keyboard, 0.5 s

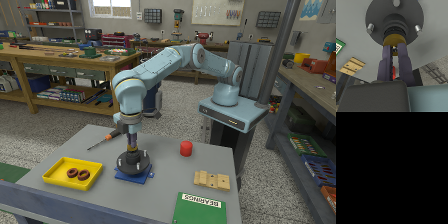R -106 368 479, -1 100 -1, -72 0 70, 8. Camera 505, 1 46 89, 100 -3 0

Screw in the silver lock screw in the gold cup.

> a4 r1 s1 e56 x8
